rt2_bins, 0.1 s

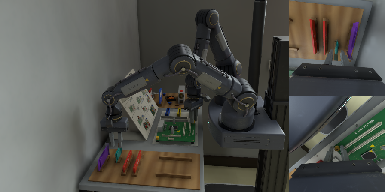R 254 -23 34, -1 0 -100, 58 82 -1, 23. L 581 344 82, 0 -1 -100, 100 -2 0, 24. Base. Camera 257 1326 679, 18 -92 -35, -98 -17 -5

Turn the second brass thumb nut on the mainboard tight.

0 128 128 128 128 128 171 202 128 128 128 128 128 128 200 128 128 128
